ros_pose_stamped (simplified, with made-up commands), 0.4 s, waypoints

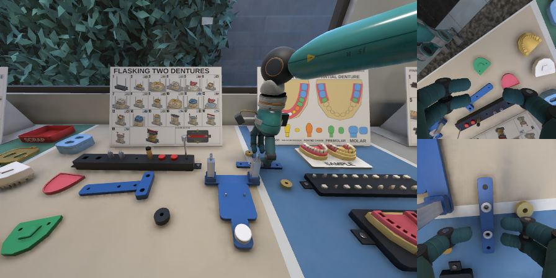R 531 -150 834, 0 0 -100, 100 -5 0, 35, tips 0 -27 130, 12 25 131, -12 25 131. L 331 355 1037, 0 -1 -100, 61 79 -1, 39, tips 0 29 130, 12 -27 130, -12 -27 131. Base. Head 0 28. Camera 199 0 1071, 88 0 -47, 0 -100 0
right_pose: {position: {x: 0.5309, y: -0.1501, z: 0.8336}, orientation: {x: 0.725, y: 0.689, z: -0.001, w: 0.003}}
right_gripper: {position: 0.0346}
right_thumb: {thumb_x: 0.0000, thumb_y: -0.0266, thumb_z: 0.1297}
right_index: {index_x: 0.0115, index_y: 0.0251, index_z: 0.1305}
right_middle: {middle_x: -0.0115, middle_y: 0.0251, middle_z: 0.1305}
left_pose: {position: {x: 0.3306, y: 0.3551, z: 1.0365}, orientation: {x: 0.321, y: 0.947, z: -0.007, w: 0.000}}
left_gripper: {position: 0.0391}
left_thumb: {thumb_x: 0.0000, thumb_y: 0.0288, thumb_z: 0.1296}
left_index: {index_x: 0.0115, index_y: -0.0273, index_z: 0.1305}
left_middle: {middle_x: -0.0115, middle_y: -0.0273, middle_z: 0.1306}
base: {forward: 0.0000, left: 0.0000, turn_left: 0.000}
head: {pan: 0.000, tilt: 0.488}

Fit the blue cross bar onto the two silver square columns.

right_pose: {position: {x: 0.5309, y: -0.1501, z: 0.8056}, orientation: {x: 0.722, y: 0.692, z: -0.002, w: 0.007}}
right_gripper: {position: 0.0349}
right_thumb: {thumb_x: 0.0000, thumb_y: -0.0264, thumb_z: 0.1296}
right_index: {index_x: 0.0115, index_y: 0.0248, index_z: 0.1302}
right_middle: {middle_x: -0.0115, middle_y: 0.0248, middle_z: 0.1302}
left_pose: {position: {x: 0.3303, y: 0.3559, z: 1.0365}, orientation: {x: 0.326, y: 0.945, z: -0.006, w: -0.003}}
left_gripper: {position: 0.0395}
left_thumb: {thumb_x: 0.0000, thumb_y: 0.0286, thumb_z: 0.1295}
left_index: {index_x: 0.0115, index_y: -0.0268, index_z: 0.1303}
left_middle: {middle_x: -0.0115, middle_y: -0.0266, middle_z: 0.1305}
base: {forward: -0.0001, left: 0.0003, turn_left: 0.000}
head: {pan: 0.009, tilt: 0.488}
